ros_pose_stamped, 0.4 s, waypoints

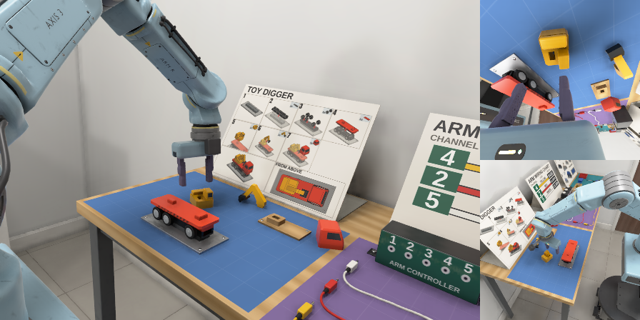R 594 183 77, -5 -15 -99, 95 -30 0, 56. Camera 27 -361 372, 75 59 -30, 64 -77 7
pose: {position: {x: 0.5941, y: 0.1825, z: 0.0771}, orientation: {x: 0.804, y: 0.590, z: -0.062, w: 0.045}}
gripper: {position: 0.0560}

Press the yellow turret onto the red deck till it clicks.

pose: {position: {x: 0.6255, y: 0.2009, z: 0.0630}, orientation: {x: 0.833, y: 0.544, z: -0.088, w: 0.060}}
